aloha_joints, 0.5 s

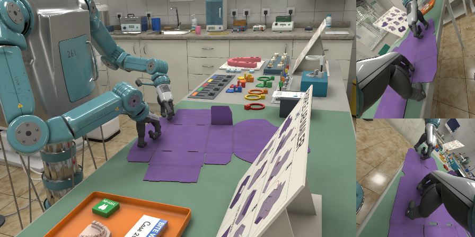R joints 18 24 -42 112 41 -69 -22, 359 -47 838, 1 0 -100, 37 93 1, 24, tips 17 20 106, 17 74 107, 6 44 74. L joints 7 45 -28 114 60 -51 -30, 371 177 839, 6 -10 -99, -51 85 -12, 24, tips 16 -20 106, 17 -74 107, 6 -44 74. Torso joints 360. Base. Camera 642 -1048 1300, -17 92 -34, 99 17 -5
[0.124, 0.791, -0.496, 1.996, 1.044, -0.887, -0.518, 0.25, 0.016, -0.020, 0.106, 0.017, -0.074, 0.107, 0.006, -0.044, 0.074, 0.321, 0.418, -0.730, 1.950, 0.709, -1.204, -0.381, 0.25, 0.017, 0.020, 0.106, 0.017, 0.074, 0.107, 0.006, 0.044, 0.074, 0.360, 0.000, 0.000, 0.000]

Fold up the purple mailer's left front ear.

[0.020, 0.809, -0.431, 1.958, 1.314, -0.685, -0.800, 0.25, 0.016, -0.020, 0.106, 0.017, -0.074, 0.107, 0.006, -0.044, 0.075, 0.317, 0.418, -0.733, 1.931, 0.711, -1.192, -0.393, 0.26, 0.017, 0.020, 0.107, 0.016, 0.075, 0.110, 0.006, 0.044, 0.075, 0.360, 0.000, 0.000, 0.000]
